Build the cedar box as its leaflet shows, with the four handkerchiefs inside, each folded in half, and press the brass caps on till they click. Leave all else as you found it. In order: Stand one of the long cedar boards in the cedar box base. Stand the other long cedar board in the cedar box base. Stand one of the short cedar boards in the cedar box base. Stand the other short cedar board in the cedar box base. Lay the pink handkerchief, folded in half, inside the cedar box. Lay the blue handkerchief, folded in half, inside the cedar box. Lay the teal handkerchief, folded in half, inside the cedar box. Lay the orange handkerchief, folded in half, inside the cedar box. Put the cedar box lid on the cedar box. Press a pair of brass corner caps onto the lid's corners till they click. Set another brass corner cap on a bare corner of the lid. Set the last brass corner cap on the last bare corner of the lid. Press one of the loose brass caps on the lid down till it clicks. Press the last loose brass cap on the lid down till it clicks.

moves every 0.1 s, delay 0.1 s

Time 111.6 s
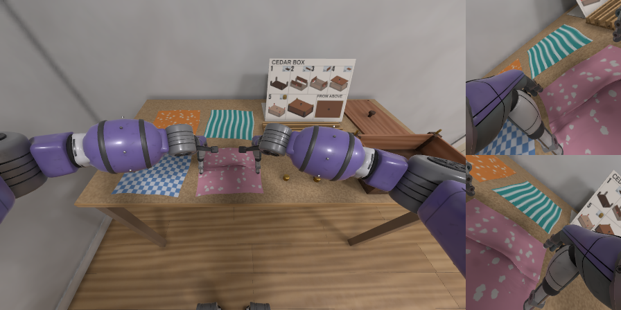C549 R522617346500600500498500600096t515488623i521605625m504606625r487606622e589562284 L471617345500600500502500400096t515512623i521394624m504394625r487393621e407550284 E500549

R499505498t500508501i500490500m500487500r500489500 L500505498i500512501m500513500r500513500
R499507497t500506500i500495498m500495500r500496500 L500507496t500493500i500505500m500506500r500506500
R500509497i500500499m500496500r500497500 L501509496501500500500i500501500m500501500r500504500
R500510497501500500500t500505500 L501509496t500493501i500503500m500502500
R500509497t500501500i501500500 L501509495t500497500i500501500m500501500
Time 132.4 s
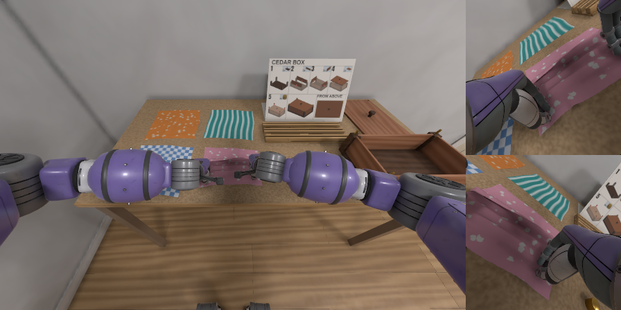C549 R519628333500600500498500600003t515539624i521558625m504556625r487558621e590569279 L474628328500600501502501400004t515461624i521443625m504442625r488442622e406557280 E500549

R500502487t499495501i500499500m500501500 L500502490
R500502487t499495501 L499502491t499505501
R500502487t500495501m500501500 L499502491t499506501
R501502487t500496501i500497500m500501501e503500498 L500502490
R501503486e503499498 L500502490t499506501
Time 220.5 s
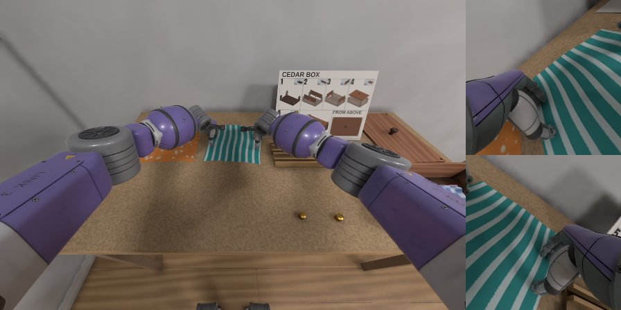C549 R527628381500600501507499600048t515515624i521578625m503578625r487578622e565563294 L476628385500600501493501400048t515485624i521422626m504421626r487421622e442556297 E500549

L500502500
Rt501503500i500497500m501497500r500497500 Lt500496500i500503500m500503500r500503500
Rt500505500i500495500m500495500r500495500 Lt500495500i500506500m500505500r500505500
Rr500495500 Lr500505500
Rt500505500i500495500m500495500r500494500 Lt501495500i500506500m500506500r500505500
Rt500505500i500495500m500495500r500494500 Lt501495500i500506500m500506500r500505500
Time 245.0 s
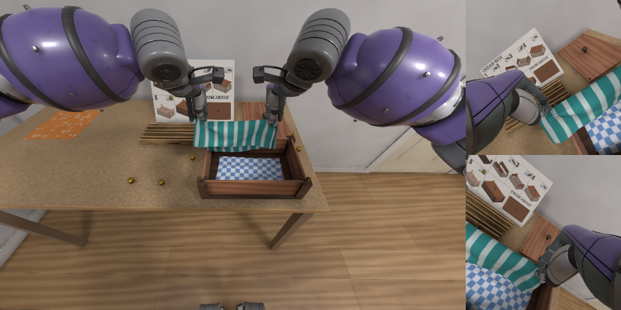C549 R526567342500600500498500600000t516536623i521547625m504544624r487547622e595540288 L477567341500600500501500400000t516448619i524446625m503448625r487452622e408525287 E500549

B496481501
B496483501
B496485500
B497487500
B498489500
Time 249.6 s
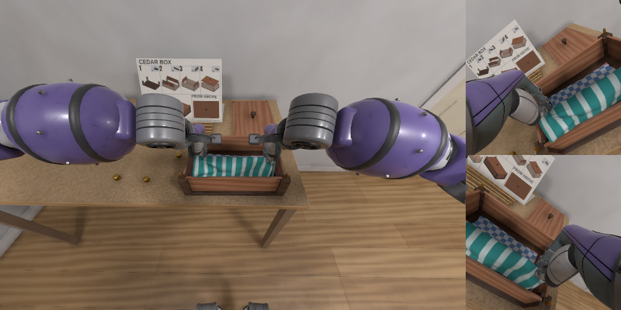C549 R526587323500600499500501600000t516536623i521547625m504544624r487547622e599550281 L476587324500600500500500400000t516448619i524446625m503448625r487452622e402536283 E500549

R500511505501500500500 L500511505
R500512507 L500512507
R500512507501500500500 L500512508501500500500
R500510508 L500511508
R500510509502500500500 L500510509502500500500
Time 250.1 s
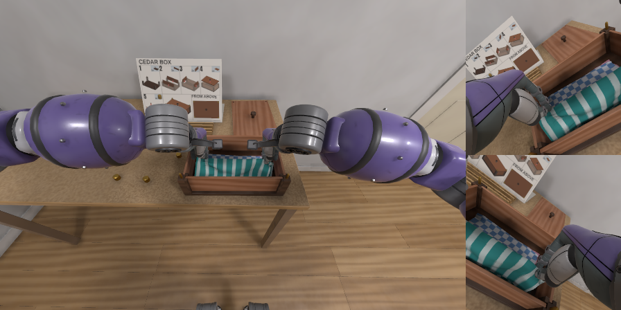C549 R526594328500600501500499600000t516536623i521547625m504544624r487547622e598553281 L476594328500600501500501400000t516448619i524446625m503448625r487452622e403539284 E500549

R500509510503500500500 L500509509503500500500
R500510509 L500509509
R500509509502500500500 L500509510502500500500
R501509510502500500500 L500510510502500500500e502502502
R500509510502500500500 L500509509502500500500
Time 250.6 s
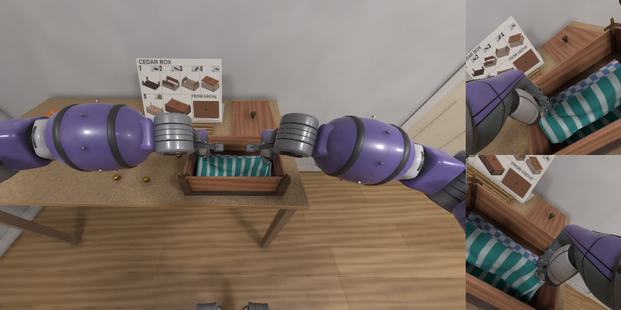C549 R526598332500600504500496600000t516536623i521547625m504544624r487547622e598556280 L476598332500600504500504400000t516448619i524446625m503448625r487452622e404541284 E500549

R500510509502500500500 L500509509502500500500
R500509509502500500500e499501500 L500509510502500500500
R500509509502500500500 L500510509502500500500
R500509510502500500500 L500509510502500500500
R500510509502500500500 L500510509502500500500
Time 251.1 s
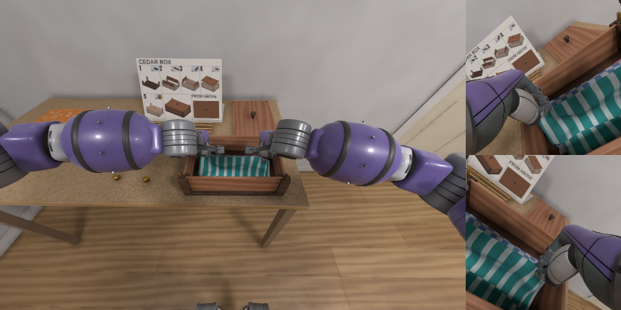C549 R526604338500600508500492600000t516536623i521547625m504544624r487547622e596557281 L476604338500600508500508400000t516448619i524446625m503448625r487452622e405544285 E500549

R500509510503500501500 L500509509502500500500
R501510509 L500509509502500500500
R501510509502500500500 L501509510503500500500
R500509509502500500500 L500510509
R500509510502500500500 L500510509502500500500
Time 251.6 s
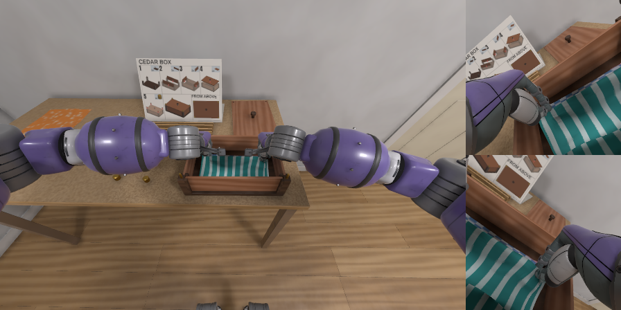C549 R526608343500599511500489599000t516536623i521547625m504544624r487547622e595560280 L476608343500599511500511401000t516448619i524446625m503448625r487452622e407547285 E500549

R500510509502500500500 L500510510
R500510509502500500500 L500510509502500500500
R500510509502500500500 L500510509
R500510509502500500500 L500509509502500499500
R500510509502500500500 L500510509
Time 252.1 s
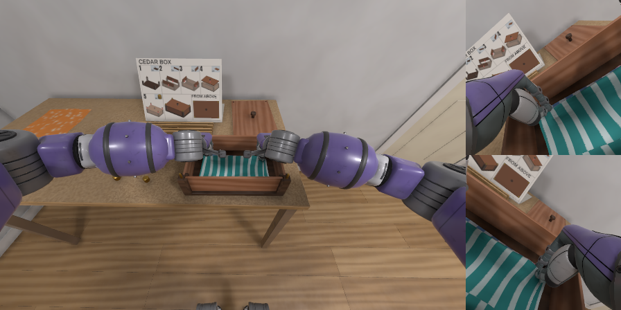C549 R526614348500599514500486599000t516536623i521547625m504544624r487547622e593563281 L476613348500599514500514401000t516448619i524446625m503448625r487452622e409550286 E500549

R500510509502500500500 L500510509502500500500e504503502
R500510508502500500500 L500510509e505502503
R500511508502500500500e496502502 L500510508502500500500
R500510508502500500500 L500511508503500500500
R500508507502500500500 L500508507
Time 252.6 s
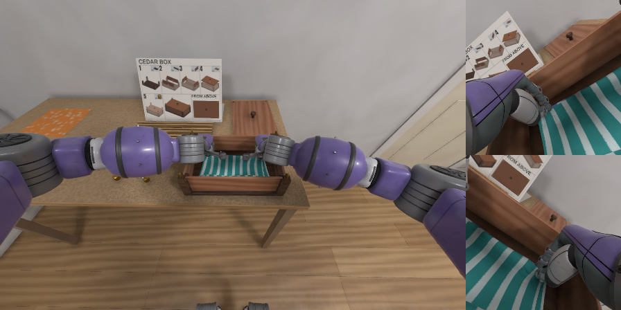C549 R526619352500598518500482598000t516536623i521547625m504544624r487547622e591564281 L476619352500598518500518402000t516448619i524446625m503448625r487452622e412553287 E500549

R500506505 L500506505
R500503503 L500503502501500500500
hold
hold
hold
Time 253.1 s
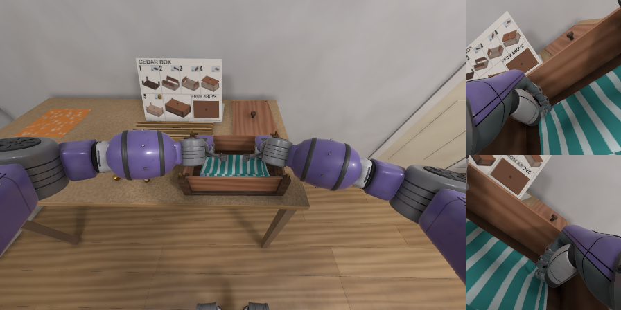C549 R525621354500598519500481598000t516536623i521548625m504545624r487547622e590565281 L476621354500598519500519402000t515448620i524446625m503448625r487452622e412554287 E500549

hold
Rt502527489i497482491 Lt503484492
Rt502520493i498490495m501500499r500504500 Lt502492496i497511495m501503498r500496500
Rt500506498i499504499m500510501r500512500 Lt500509502i498501498m501495499r500493500
Rt499495501i500513501m500517502r500515500 Lt500520504i498492500m501489500r500489500
Rt500492501i501515501m500515500 Lt499523505i498493500m501488501r501493499
Rt500491502i501512500m500510500r501507500 Lr500492500
Rt500496501i500504500m500504500 Lt500506502m500498501r500494500
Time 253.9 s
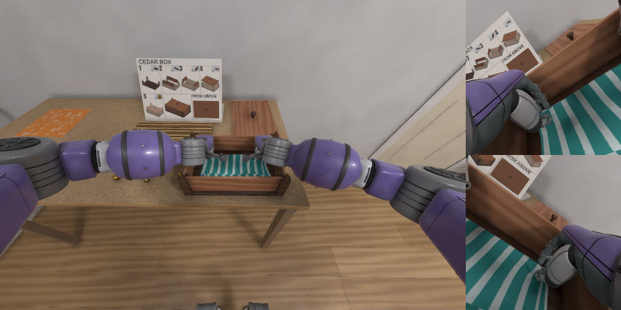C549 R525621354500598519500481598017t515531624i521564626m504562625r487562622e590565281 L476620354500598519500519402017t515469624i521438625m504436625r488441621e412554287 E500549

Lt500501500
Lt500499500
Ri500499500
Rm500499500
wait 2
R500494499 L500495500
R500488499 L500488499
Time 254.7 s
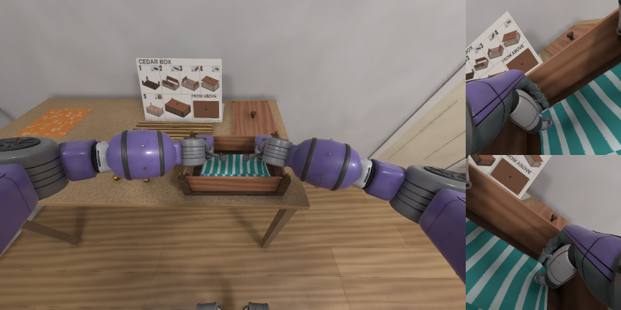C549 R525620354500598519500481598018t515530625i521563626m504563625r488564622e590565281 L476620354500598519500519402018t515470624i521437625m504437626r487436621e412554287 E500549

R500481498 L500481497
R500477495 L500477495499500500500
R500475492498500500500 L500474493497500500500e494483501
R500475490495500500500 L500475490495500500500e494481501
R500476488494500500500 L500477488494500500500
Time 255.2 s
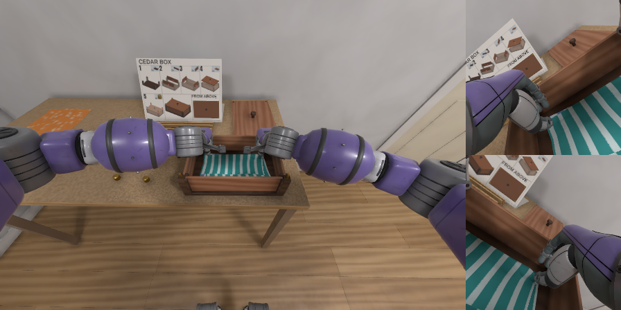C549 R526608351500599516500484599018t515530625i521563626m504563625r488564622e593560282 L476608351500599516500516401018t515470624i521437625m504437626r487436621e409547287 E500549

R500477487494500500500 L500477487494500500500
R500478487494500500500e504486504 L500478487494500500500
R500478487494500500500e504485504 L500478487494500500500
R500478487494500500500 L500477487494500500500
R500478488494500500500 L500478488494500500500
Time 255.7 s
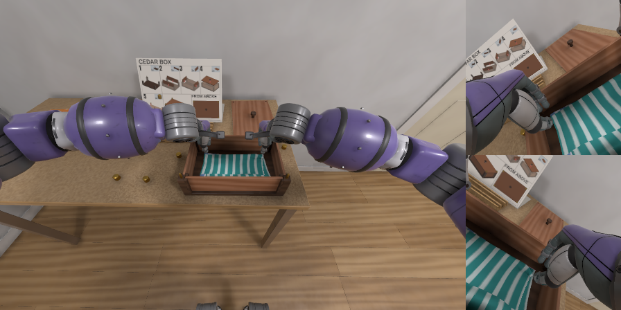C549 R526595342500600504500496600018t515530625i521563626m504563625r488564622e595553283 L476595342500600504500504400018t515470624i521437625m504437626r487436621e406540286 E500549

R500481490495500500500 L500482490495500500500
R500488492496500500500 L500488492
R500493496 L500493496498500501500
hold
R500500500
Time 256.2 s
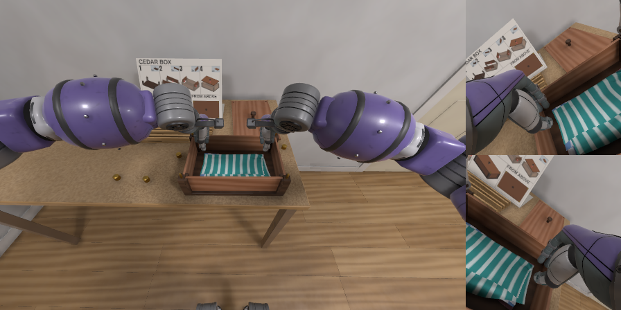C549 R526590339500600500500500600018t515530625i521563626m504563625r488564622e595550284 L476590339500600500500500400018t515470624i521437625m504437626r487436621e406536286 E500549

hold
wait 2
R499504500 L500504500
R499507501499500500500 L500507501499500500500e501500501
R498512500497500500500 L500512501498500500500e501501501
R498515500497500500500 L500514502497500499500
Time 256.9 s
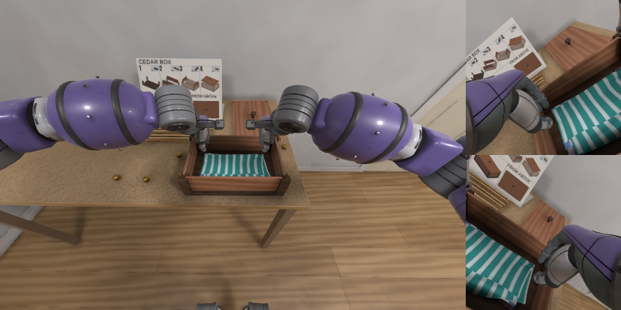C549 R525593339500600498500502600018t515530625i521563626m504563625r488564622e595551284 L476593340500600498500498400018t515470624i521437625m504437626r487436621e406537287 E500549

R497520500496500500500 L500520502496500500500
R497522500496500500500 L500523503495500500500
R496524500495500500500 L500525503495500500500
R496524500495500500500e494506502 L500524503495500500500
R496525500495500500500 L500525502495500500500
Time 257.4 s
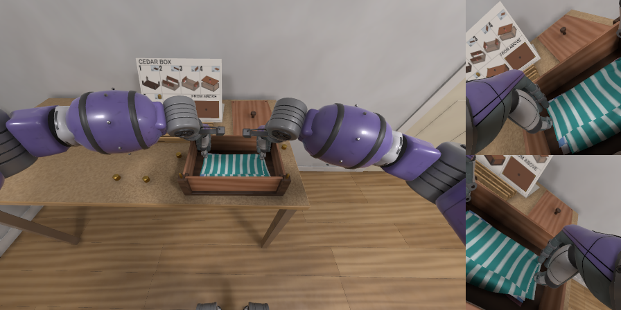C549 R524603339500600491500509600018t515530625i521563626m504563625r488564622e592556285 L476603341500600491500491400018t515470624i521437625m504437626r487436621e409542288 E500549

R497524500496500500500 L500525503496500500500
R497525499496500500500 L501525502496500500500
R497524500496500500500 L500523502496500500500e506507502
R499521500 L500520501e505506501
R499517500 L500517501e504507500
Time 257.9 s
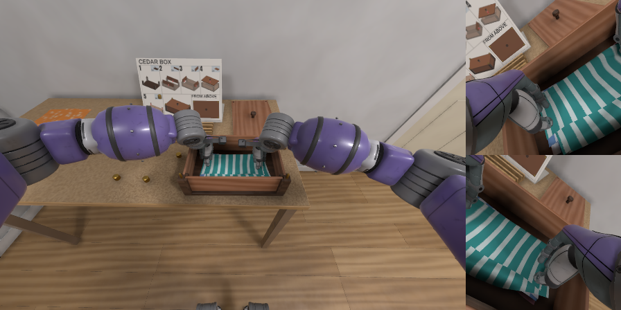C549 R522616339500598482500518598018t515530625i521563626m504563625r488564622e588561285 L476616341500598483500483402018t515470624i521437625m504437626r487436621e412547289 E500549

R500513500 L500513500e502506500
R500509500 L500509500
R500504500 L500504500
L500501500
hold
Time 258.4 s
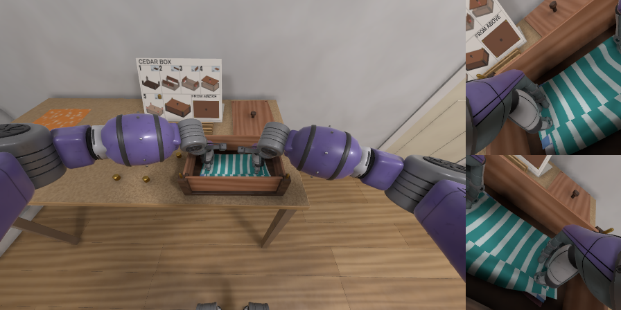C549 R522621339500598483500517598018t515530625i521563626m504563625r488564622e588562284 L477621341500598483500483402018t515470624i521437625m504437626r487436621e413549289 E500549

hold
R501500499 L501500499
R502500499 L501500498
R503500498 L502500496
R503500497 L503500495
R503500497 L504500495
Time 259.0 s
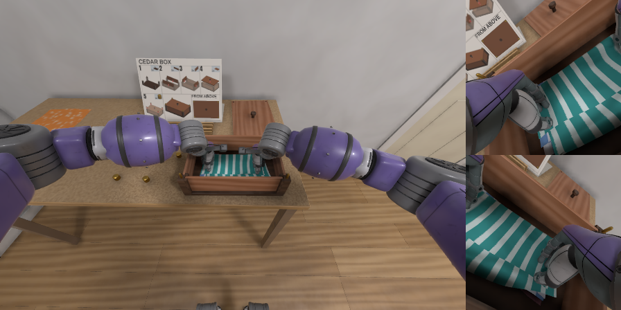C549 R523621338500599483500517599018t515530625i521563626m504563625r488564622e589562284 L478621340500599483500483401018t515470624i521437625m504437626r487436621e413549289 E500549

R503500498 L504500495
R504500497 L504500495
R504500497 L503500495
R504500497 L503500494
R503500497 L504500494
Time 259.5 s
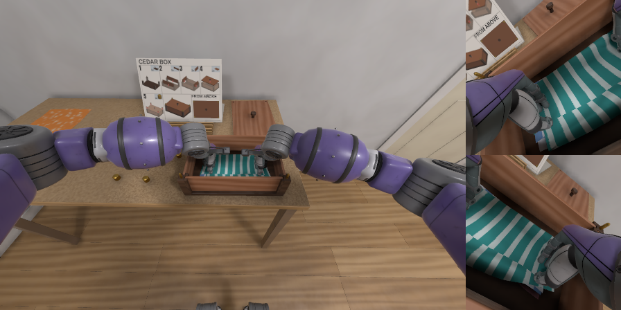C549 R525621336500599483500517599018t515530625i521563626m504563625r488564622e591562282 L479621337500598483500483402018t515470624i521437625m504437626r487436621e413550289 E500549

R503500497 L504500495
R504500498 L504500496
R503500498 L503500496
R502500498 L502500497
hold
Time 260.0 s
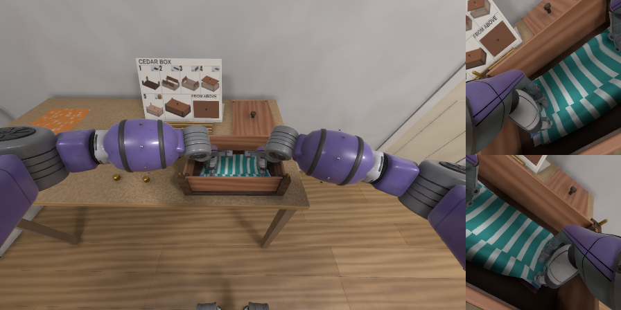C549 R526621335500599483500517599018t515530625i521563626m504563625r488564622e592562281 L481621335500599483500483401018t515470624i521437625m504437626r487436621e414550289 E500549

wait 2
L500501500
R500501500
L501502499499500500500
R500502500 L502501498498500500500
R500501500499500500500 L502501497498500500500
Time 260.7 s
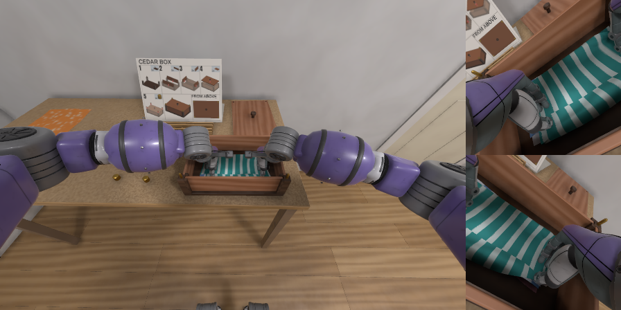C549 R527622335500599483500517599018t515530625i521563626m504563625r488564622e592562281 L481622335500598482500482402018t515470624i521437625m504437626r487436621e414550289 E500549

R501501499 L502500497498500500500
R501500498499500500500 L502500497498500500500
R502500498498500500500 L502499497498500500500
R502500499 L502500497498500500500
R502500499499500500500 L502500498498500500500
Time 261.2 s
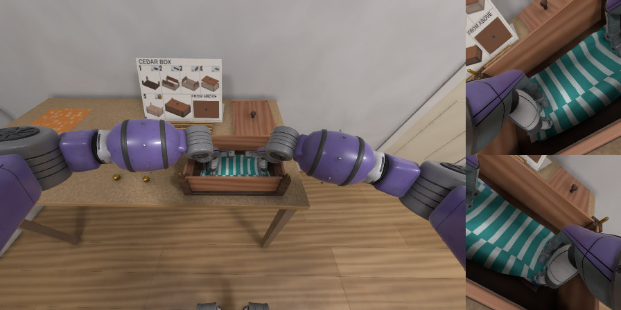C549 R527622334500598480500520598018t515530625i521563626m504563625r488564622e593562281 L482622333500598478500478402018t515470624i521437625m504437626r487436621e415550289 E500549

R501500499499500500500 L501500498498500500500
L501500498
hold
L500500500
hold
Ri500500499
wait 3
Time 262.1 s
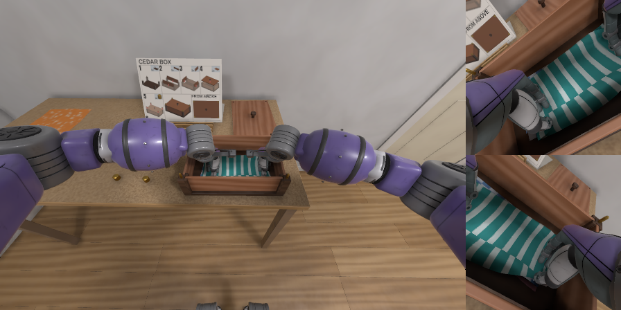C549 R527622334500598479500521598018t515530625i521563625m504563625r488564622e593562281 L483622332500597476500476403018t515470624i521437625m504437626r487436621e415550290 E500549

R500497499i500500501 L500496500
R499494500 L499493502
R496493505 L496493507501500500500
R492495509501500500500 L492496512502500500500
R489497512 L489498516503500500500e496495499
R489500512502500500500 L489500516503500500500e497495499
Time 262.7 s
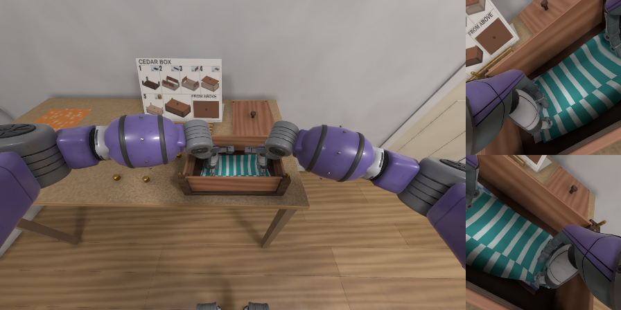C549 R525619336500598480500520598018t515530625i521563626m504563625r488564622e590561283 L481619336500598478500478402018t515470624i521437625m504437626r487436621e414549289 E500549

R489501512 L490501516503500500500
R490504510502500500500 L490503515503500500500
R493506506 L493506509
R497507502 L497508504
L500506500
